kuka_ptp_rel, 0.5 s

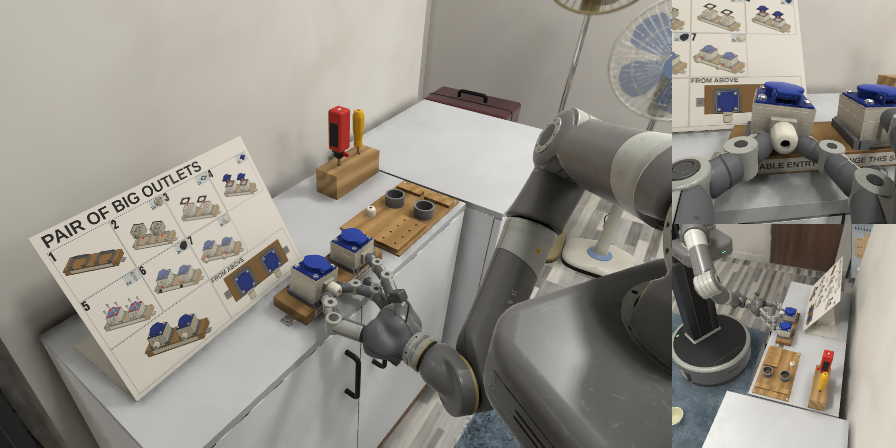R joints 28 101 23 121 -10 -120 87, 517 181 49, 92 40 -1, 40 -92 -5, 19, tips 0 -22 175, 30 95 176, 0 20 178, -30 94 176. Torso joints 780. Base. Camera -88 411 674, 76 -29 -58, -36 -93 -1

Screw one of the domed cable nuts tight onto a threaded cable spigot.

GRIP(29.5)
SET_thumb({thumb_x 0.0, thumb_y -5.4, thumb_z 0.2})
SET_index({index_x 0.0, index_y 3.8, index_z -2.0})
SET_middle({middle_x 0.0, middle_y 6.7, middle_z -1.4})
SET_ring({ring_x 0.0, ring_y 3.9, ring_z -1.9})
